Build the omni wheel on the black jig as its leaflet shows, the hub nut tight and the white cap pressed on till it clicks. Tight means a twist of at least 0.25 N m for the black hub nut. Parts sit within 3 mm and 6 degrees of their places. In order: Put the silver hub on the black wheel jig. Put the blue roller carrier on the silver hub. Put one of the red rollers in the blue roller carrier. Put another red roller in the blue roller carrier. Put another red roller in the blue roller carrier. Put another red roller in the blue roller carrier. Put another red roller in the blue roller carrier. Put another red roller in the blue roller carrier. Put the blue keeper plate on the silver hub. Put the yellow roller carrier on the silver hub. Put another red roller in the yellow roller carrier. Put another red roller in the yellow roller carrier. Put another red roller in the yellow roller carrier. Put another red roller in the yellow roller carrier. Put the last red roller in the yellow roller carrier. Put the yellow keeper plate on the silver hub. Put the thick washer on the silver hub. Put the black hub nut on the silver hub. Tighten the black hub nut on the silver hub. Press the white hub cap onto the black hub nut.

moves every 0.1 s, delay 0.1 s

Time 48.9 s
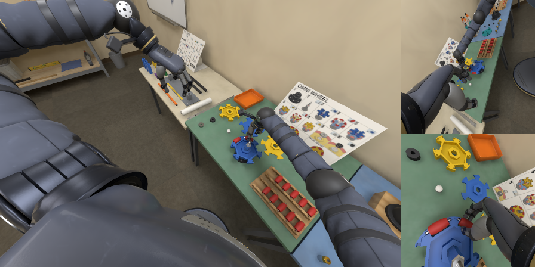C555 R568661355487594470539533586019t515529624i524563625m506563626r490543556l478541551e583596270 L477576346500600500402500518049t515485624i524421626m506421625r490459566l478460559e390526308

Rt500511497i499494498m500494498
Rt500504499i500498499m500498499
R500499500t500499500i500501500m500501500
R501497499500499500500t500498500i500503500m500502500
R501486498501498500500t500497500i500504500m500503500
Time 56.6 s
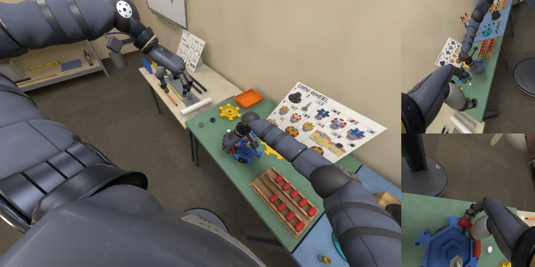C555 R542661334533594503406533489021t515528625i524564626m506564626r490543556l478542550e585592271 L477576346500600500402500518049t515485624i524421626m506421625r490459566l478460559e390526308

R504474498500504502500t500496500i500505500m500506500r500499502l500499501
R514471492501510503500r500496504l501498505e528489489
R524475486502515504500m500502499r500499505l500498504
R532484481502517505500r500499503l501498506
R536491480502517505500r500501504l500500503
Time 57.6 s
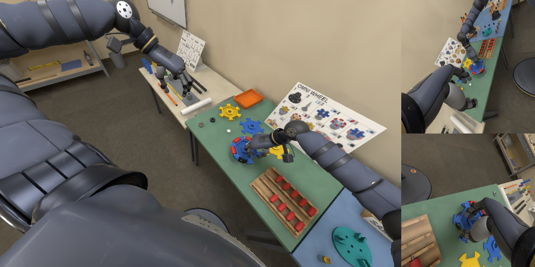C555 R567648319519598497409519536032t515523625i524570626m506570625r490542564l478539558e615590244 L477576346500600500402500518049t515485624i524421626m506421625r490459566l478460559e390526308

R537508478502518505500r500499501
R536510479502517506500
R535512480502517505500r500499501
R534515480502517505500
R533518481503517505500
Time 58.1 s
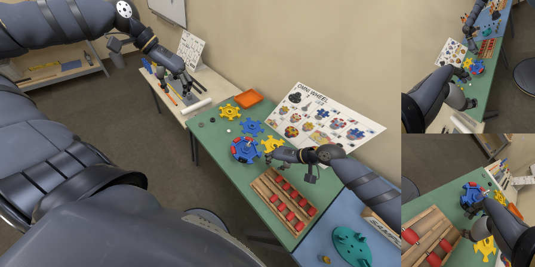C555 R587652308508600497425508565031t515524625i524570626m506570625r490540565l479539559e624589220 L477576346500600500402500518049t515485624i524421626m506421625r490459566l478460559e390526308

R527523485503516504500
R518526489502513503500
R508524495501507502500
R503519499
R500511500
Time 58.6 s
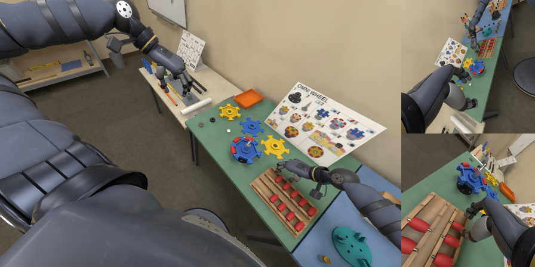C555 R599665301500600500443500582031t515524625i524570626m506570625r490540566l479539559e624591208 L477576346500600500402500518049t515485624i524421626m506421625r490459566l478460559e390526308

hold
hold
hold
hold
R499509499
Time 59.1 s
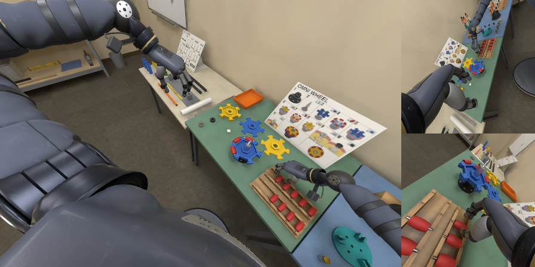C555 R599667300500600500443500582031t515524625i524570626m506570625r490540566l479539559e623592208 L477576346500600500402500518049t515485624i524421626m506421625r490459566l478460559e390526308

R499517498
R499518498
R500514499t500505500i500495500m500496500
R500509500t500511500i500489500m500489500
R500504500t500505499i500497500m500498500
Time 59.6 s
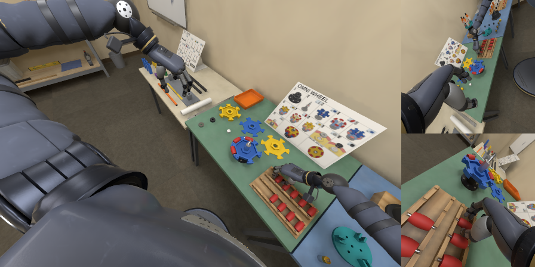C555 R599675300500600500443500582029t515525625i524569626m506569625r490540566l479539559e622596209 L477576346500600500402500518049t515485624i524421626m506421625r490459566l478460559e390526308

Rt500500499i500498500m500498500
Rt501507498i499496499m500498499
Rt501512497i499493498m500494498r500500498l500500498
R500498500t502517496i499491497m500493497r500500497
R500488500500501500500l501500497e505491499
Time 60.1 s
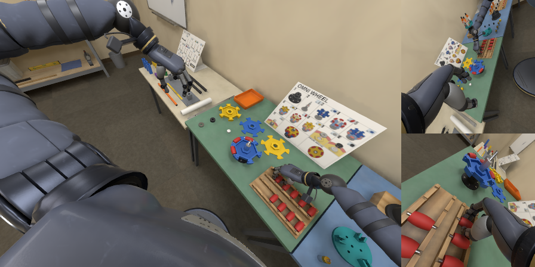C555 R599676300500600500443500582020t515529624i524564626m506564625r490540566l479539559e621596209 L477576346500600500402500518049t515485624i524421626m506421625r490459566l478460559e390526308

R500477501499503500500r500500497
R500476503498509501500t501515496r500500497l501500498
R498482504498515502500l500500498
R497486506497517502500r500500497l500500498
R496487509497517501500
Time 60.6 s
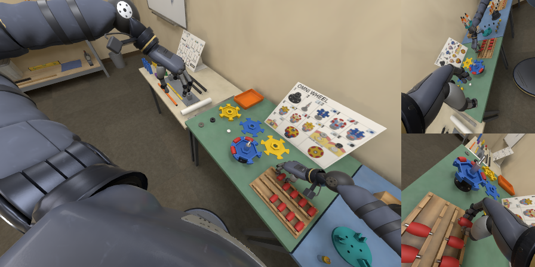C555 R598666301499600498455501589019t515530624i524563625m507564625r490540561l479540555e624591208 L477576346500600500402500518049t515485624i524421626m506421625r490459566l478460559e390526308

R495489511497518501500t502515496r500501497l500501498
R495490511497518502500
R494491511496518502500
R494491512496518501500r499501499l500501498
R494491513497518501500
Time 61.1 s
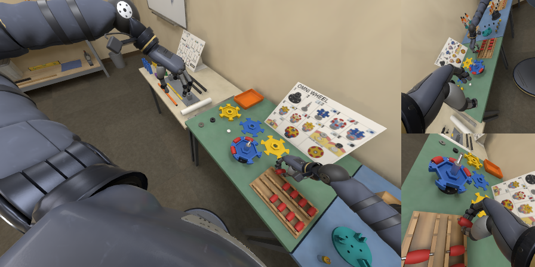C555 R596661306494600492487507599019t515530624i524563625m507564625r491541558l479541553e623593210 L477576346500600500402500518049t515485624i524421626m506421625r490459566l478460559e390526308

R495493512497518501500
R494493512497518501500r500501499
R493493513497518501500
R494494513497518502500
R494494513497518502500r500502499
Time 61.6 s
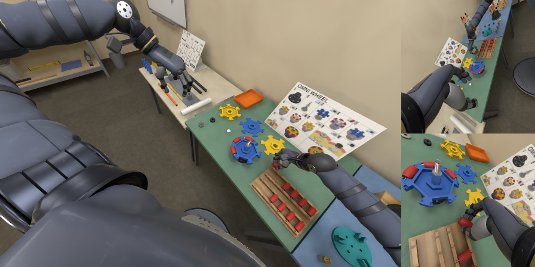C555 R592656313489599490521513597019t515530624i524563625m507564625r490542556l478541551e619598218 L477576346500600500402500518049t515485624i524421626m506421625r490459566l478460559e390526308

R494495513497517501500e492505520
R494495513497517501500e492504521
R494495512497518501500
R494495513497518501500
R494496513496517501500
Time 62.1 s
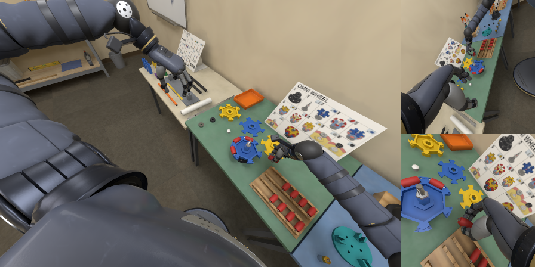C555 R589653320482598489552519583019t515530624i524563625m507564625r490543556l478541551e614601229 L477576346500600500402500518049t515485624i524421626m506421625r490459566l478460559e390526308

R493496513496517501500
R493496513497518501500
R493497513497518501500
R494498514497518501500
R494498514497517502500
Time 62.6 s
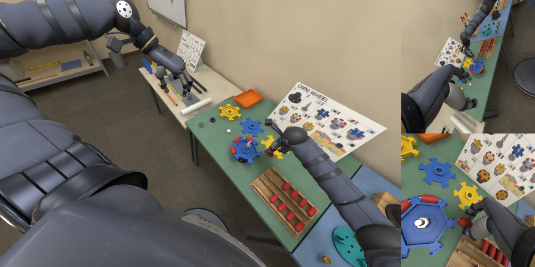C555 R585651327476596490576525560019t515530624i524563625m507564625r490543556l478541551e606604241 L477576346500600500402500518049t515485624i524421626m506421625r490459566l478460559e390526308

R493498513497517501500
R493499513497518501500
R493501513497518501500e483496522
R494502512497517501500
R495506510497516501500t503515496
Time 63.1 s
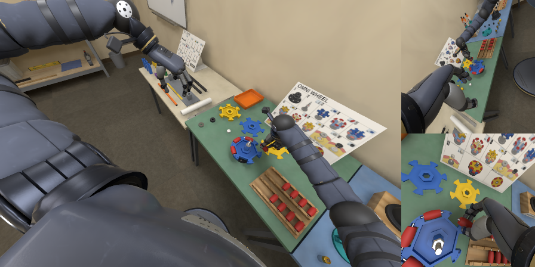C555 R581651335470595494591530529019t515530624i524563625m507564625r490543556l478541551e597604253 L477576346500600500402500518049t515485624i524421626m506421625r490459566l478460559e390526308

R497511507498513501500
R499514503499507501500
R500516500
R500510500
R500503500500500499500
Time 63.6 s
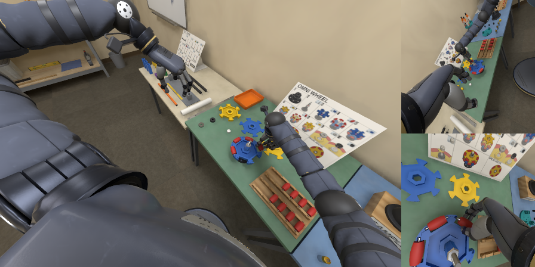C555 R580657338467594497594533510019t516530625i524563625m507564625r490543556l478541551e590605258 L477576346500600500402500518049t515485624i524421626m506421625r490459566l478460559e390526308

hold
hold
R500502501
R501503503499501500500
R501504502
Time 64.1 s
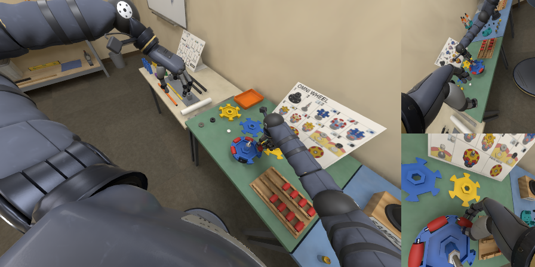C555 R580658339468595497594532510019t516530625i524563625m507564625r490543556l478541551e589605259 L477576346500600500402500518049t515485624i524421626m506421625r490459566l478460559e390526308

R500505501
R500506500
R500506500
hold
hold
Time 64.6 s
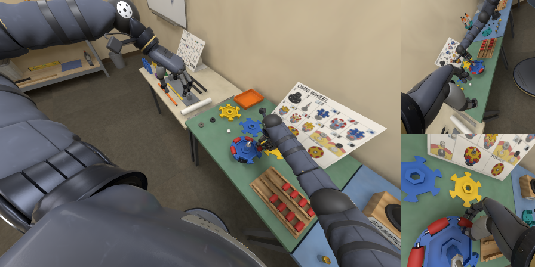C555 R580661340468595496594532509019t516530625i524563625m507564625r490543556l478541551e588605260 L477576346500600500402500518049t515485624i524421626m506421625r490459566l478460559e390526308

hold
Rt501508498i499496499m500497499
R500499499t500501500i500499500m500499500
Rt500498500i500502500m500502500
R500498500t500497500i500503500m500503500
R500488499500498500500t500497500i500504500m500504500
R500479497501495500500t500495500i500505500m500504500r500499502l500499501
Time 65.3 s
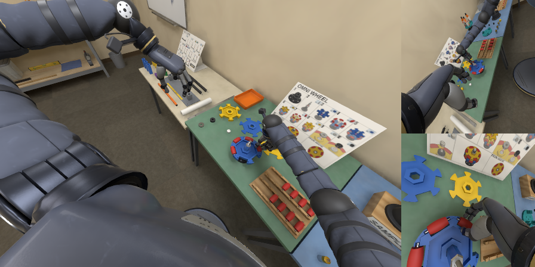C555 R580661339468595496594532509024t515527625i524566626m507566625r490543556l478541551e588605259 L477576346500600500402500518049t515485624i524421626m506421625r490459566l478460559e390526308

R501481492502490500500t500497500r500496504l501497503
R502488486502485499500i500502500r500499505l500498505
R502493482503483499500r500499503e522502478
R501495481503482499500r500501504l500500502e523501476
R501496481503482499500l500501503
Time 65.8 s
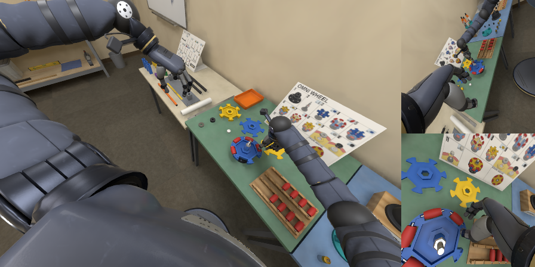C555 R580653333471595493590530533031t515524625i524570626m507570625r490541561l478539556e596605252 L477576346500600500402500518049t515485624i524421626m506421625r490459566l478460559e390526308

R501498481503482499500r500501503
R502499480503482499500r500500502
R502499480503483499500l501500501
R501499480503483499500r500499501
R501499480503482499500r500499501
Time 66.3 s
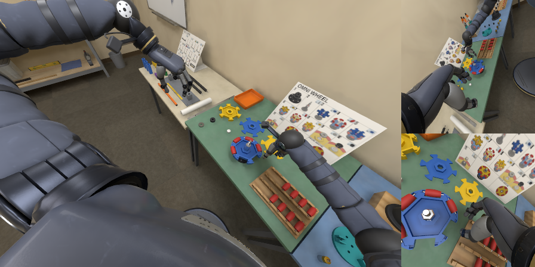C555 R581652322477597490574524563031t515524625i524570626m507570625r490541564l478540558e607605238 L477576346500600500402500518049t515485624i524421626m506421625r490459566l478460559e390526308

R502500480503482499500l500499501
R502500480503483499500r500499501
R501500480503483499500
R502500480503482499500
R502501480503482499500e515487475
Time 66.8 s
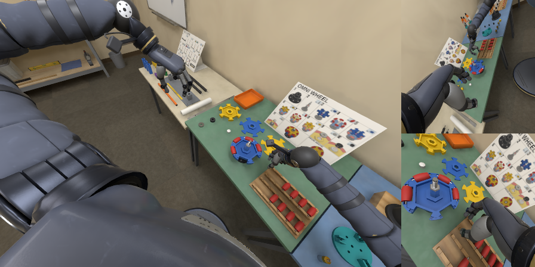C555 R582652311483598489548518586031t515524625i524570626m507570625r490540566l478539559e615603224 L477576346500600500402500518049t515485624i524421626m506421625r490459566l478460559e390526308

R502502480503482499500
R502502480503483499500
R501502480503483499500
R501502480503482499500
R502503480503482499500
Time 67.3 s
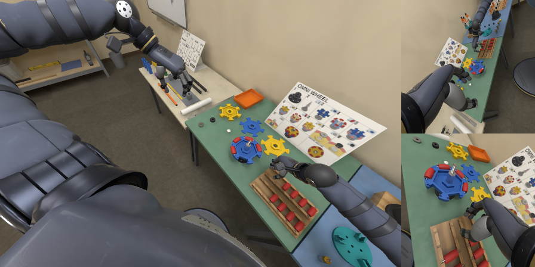C555 R583652300490599490517512598031t515524625i524570626m507570625r490540566l478539560e621596210 L477576346500600500402500518049t515485624i524421626m506421625r490459566l478460559e390526308

R502503480503483499500
R502504480503483499500
R501505480503482499500
R502505481503482499500
R502506481503482499500
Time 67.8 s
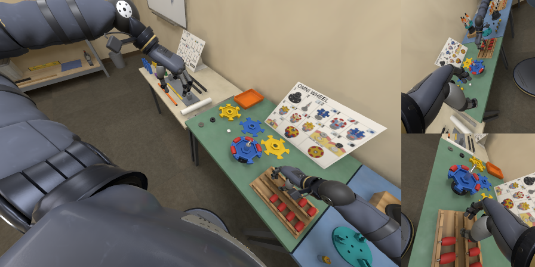C555 R584655289495600493483506598031t515524625i524570626m507570625r490540566l478539560e625588199 L477576346500600500402500518049t515485624i524421626m506421625r490459566l478460559e390526308

R502507481503483499500
R501509482503483499500
R501511484503482499500
R502514488503484499500
R501517493503487499500
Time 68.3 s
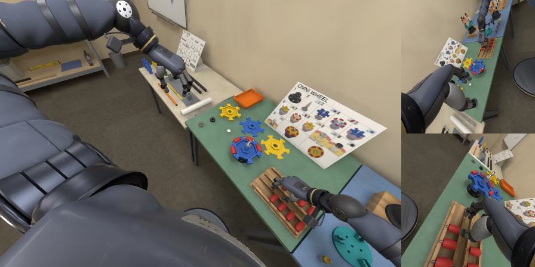C555 R585660279499600498451501587031t515524625i524570626m507570625r490540566l478539560e627581192 L477576346500600500402500518049t515485624i524421626m506421625r490459566l478460559e390526308

R500518496501492499500
R500517498
R500510500
hold
hold
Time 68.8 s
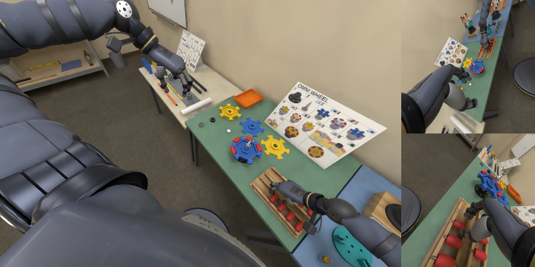C555 R586667278500600500443500582031t515524625i524570626m507570625r490540566l478539560e626583193 L477576346500600500402500518049t515485624i524421626m506421625r490459566l478460559e390526308

R499509498
R499518496
R500519497
R500514499t500505500i500495500m500496500
R500509500t500512500i500488500m500489500
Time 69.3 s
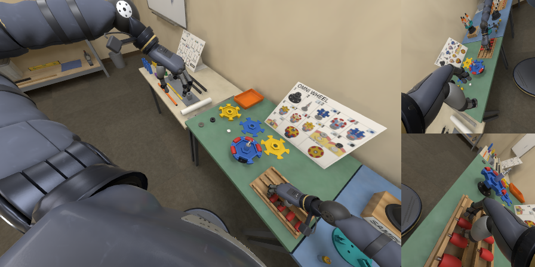C555 R585674277500600500443500582031t515524625i524570626m507570625r490540566l478539560e625586194 L477576346500600500402500518049t515485624i524421626m506421625r490459566l478460559e390526308

R500504500t500506499i499497499m500498500
Rt500501500i500497500m500499500
Rt500507498i499496499m499498499
Rt501512497i499493498m499494498r500500497l501501498
R500498500t501516495i499491497m499493497
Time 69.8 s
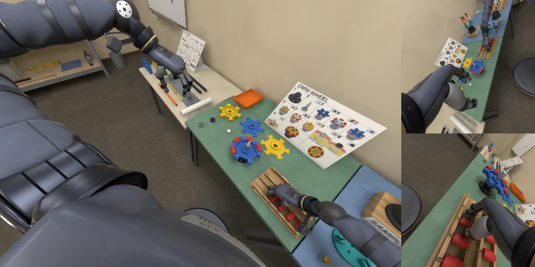C555 R585675277500600500443500582021t515529625i524564626m506565625r490540566l478539559e625587195 L477576346500600500402500518049t515485624i524421626m506421625r490459566l478460559e390526308

R500487500501501500500r500500497l501501497
R498474502502503500500m500493498r500500497l501500497e504487495
R493473508503508500500r500500497
R487477516506513501500r500500497l500500498
R483482521507516501500t502515496m500493497r500500497l500500498
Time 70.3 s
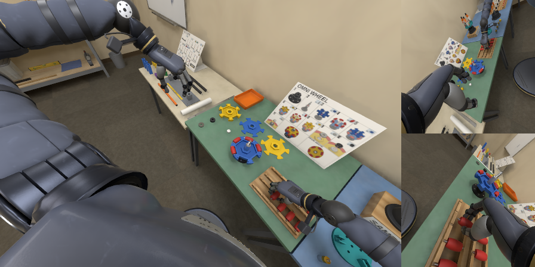C555 R583666280500600504451497587019t515530624i524564625m506564625r491540561l479540555e626584193 L477576346500600500402500518049t515485624i524421626m506421625r490459566l478460559e390526308

R481485523507517501500
R481486524508517501500r500501498l500501498
R481487524508517500500
R481489525508517500500
R481489525508517501500r499501499l500501498
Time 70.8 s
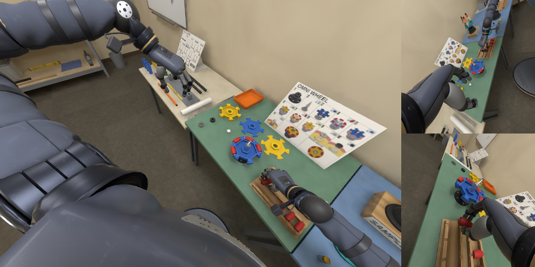C555 R573658293502598518481483597019t515530624i524563625m506564625r491541558l479541553e618599192 L477576346500600500402500518049t515485624i524421626m506421625r490459566l478460559e390526308

R480490525508516501500
R479491525508516500500
R480492525508517500500r500501499
R479493525508517500500
R478495526507517500500e454530523
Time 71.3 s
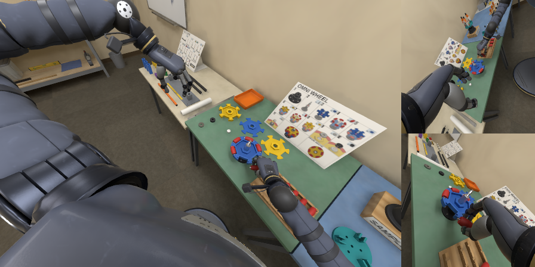C555 R562653308508595531512468594019t515530624i524563625m506564625r490542557l478541551e599620199 L477576346500600500402500518049t515485624i524421626m506421625r490459566l478460559e390526308

R479498526507516500500
R482504523507515500500
R486510517506512500500
R492514509503507499500
R497516502
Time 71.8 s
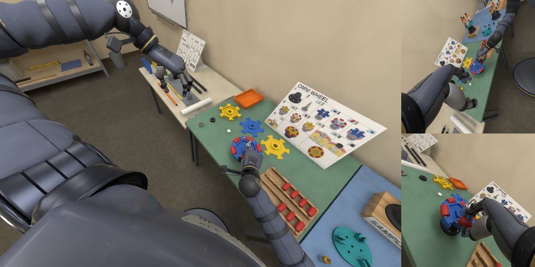C555 R554654320517591538537458583019t515530624i524563625m506564625r490542556l478541551e575632209 L477576346500600500402500518049t515485624i524421626m506421625r490459566l478460559e390526308

R500511499
hold
hold
hold
R498503501
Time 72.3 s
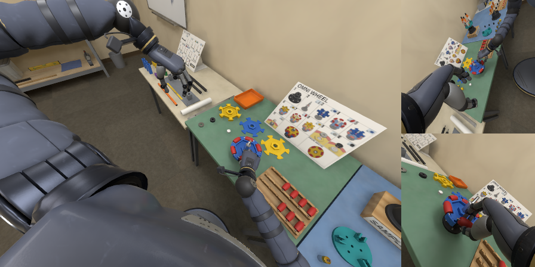C555 R553658320518591538537458583019t515530624i524563625m506564625r490542556l478541551e572633209 L477576346500600500402500518049t515485624i524421626m506421625r490459566l478460559e390526308

R498506501500501499500
R499508501
R500508500
R500505500
hold
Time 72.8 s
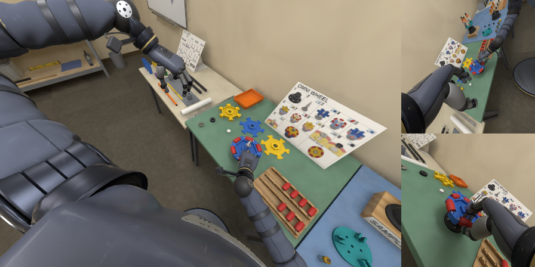C555 R553661320519590538538457582019t515530624i524563625m506564625r490542556l478541551e571633209 L477576346500600500402500518049t515485624i524421626m506421625r490459566l478460559e390526308

hold
R500501500
hold
Rt502512497i499494498m500495498r500501499
R500499500t501504499i499498499m500498499r500501500
Rt500499500i500501500m500501500r500499500
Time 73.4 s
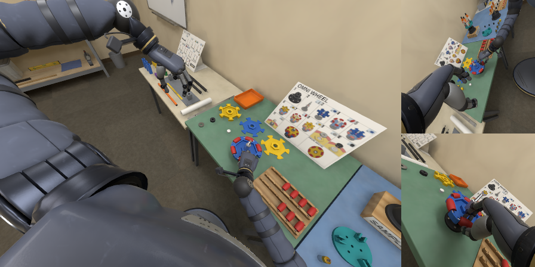C555 R553662320519591538538458582019t515530624i524563625m507564625r490542556l478541551e570633209 L477576346500600500402500518049t515485624i524421626m506421625r490459566l478460559e390526308

Rt500498500i500502500m500502500r500499500
R500497500t500497500i500503500m500504500
R502487499499499500500t500496500i500504500m500504500
R506478497498496500500i500504500r500499502l500500503e516496502
R516481492496491500500r500499506l500499503e534489497
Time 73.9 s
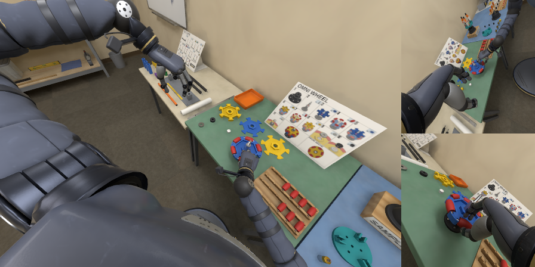C555 R553659320519591538537458583027t515526625i524567625m507568625r490542556l478541551e571633209 L477576346500600500402500518049t515485624i524421626m506421625r490459566l478460559e390526308

R527488487494486500500r500499505l501498506
R532494484493483500500m500501500l500499504
R533497483492483500500r500500502l500500503
R532499484492483500500r500500502l500500502
R531500484493483500500
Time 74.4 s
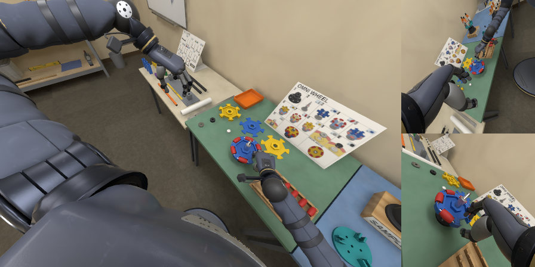C555 R566653313510595531514468594031t515524625i524569625m507570625r490540562l478540557e595622204 L477576346500600500402500518049t515485624i524421626m506421625r490459566l478460559e389526308

R531502484493483500500i499500500r500500502l500500502
R532503484492483500500r500500502l500500501
R533504484492484500500
R532505483492484500500r500500502l501499501
R531506483492483500500
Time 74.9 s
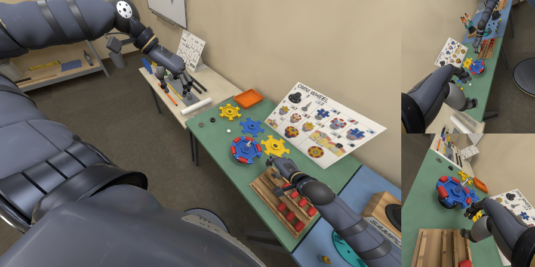C555 R583655304503598519483482597031t515524625i523570625m507570625r490540565l478540559e618600198 L477576346500600500402500518049t515485624i524421626m506421625r490459566l478460559e390526308

R531506484492483500500
R531508485492484500500
R530510485493484500500
R525514488494485500500
R517517491494487500500
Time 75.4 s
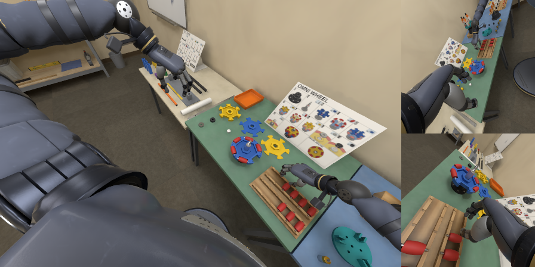C555 R601659294501600505453496588031t515524625i523570625m507570625r490540566l479539560e627583199 L477576346500600500402500518049t515485624i524421626m506421625r490459566l478460559e390526308

R508519495496492500500
R502517498
R500511499
hold
R500500500
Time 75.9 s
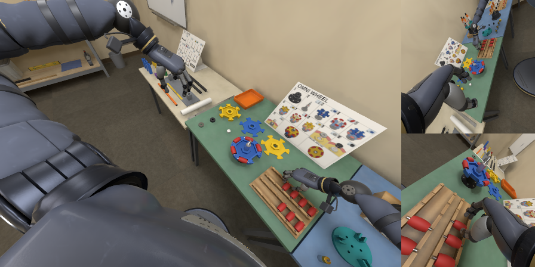C555 R605667291500600500443500582031t515524625i523570625m507570625r490540566l479539560e626586202 L477576346500600500402500518049t515485624i524421626m506421625r490459566l478460559e390526308

hold
R500501500
R499509499
R499516498
R499517498
R500515499t500505500i500496500m500496500
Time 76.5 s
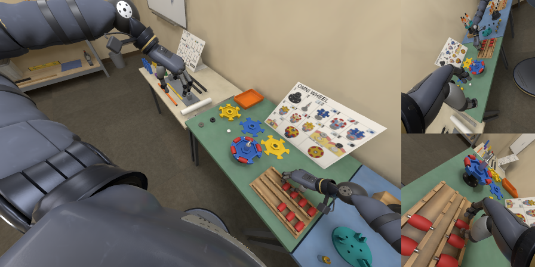C555 R605671291500600500443500582031t515524625i523570625m507570625r490540566l479539560e626588202 L477576346500600500402500518049t515485624i524421626m506421625r490459566l478460559e390526308

R500509499t500511500i500489500m500489500
R500503500t500503499i500498500m500499500e501499502
Rt500507498i500498499m499498499r500500499l500500499
R500501500t501512496i499497498m499497498r500500497l500500497
Rt501515496i499494498m499494498
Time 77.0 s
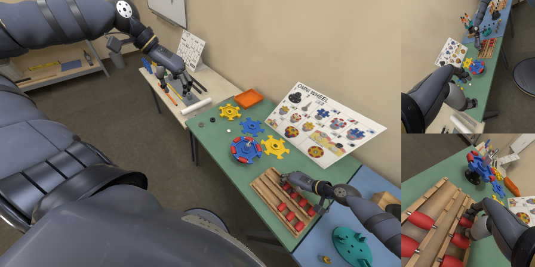C555 R605675291500600500443500582022t515529624i523565625m506566625r490540566l479539560e625589203 L477576346500600500402500518049t515485624i524421626m506421625r490459566l478460559e390526308

R500498500m500495498r500500497l501500497
R499487500r500500497l501501497
R498476503501501501500i500494498m500495498
R490470511505500503500r500500497l500500498
R479468520508499506500m500494498r499500497l500500498
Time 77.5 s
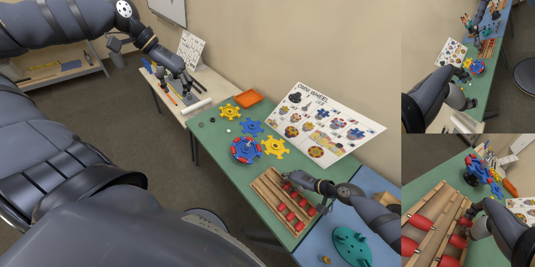C555 R605670291500600500443499582019t515531624i523565625m506565625r491540561l479540555e626587202 L477576346500600500402500518049t515485624i524421626m506421625r490459566l478460559e390526308

R472472525509499507500
R468477529510500507500i499494499r500501497l500501498
R466482530510500507500e496509514
R467484531510499508500e495511517
R466486531510499508500r499501499l500501499
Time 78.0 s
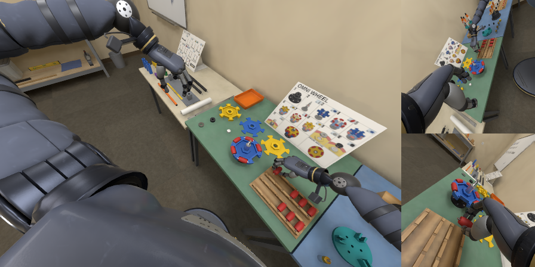C555 R589656306488598518444479580019t515531624i524565625m506565625r490541557l479540552e625589206 L477576346500600500402500518049t515485624i524421626m506421625r490459566l478460559e390526308

R467490530510500507500
R472500525509500505500
R479511518507500504500r500502499
R489515510504500503500
R497515503
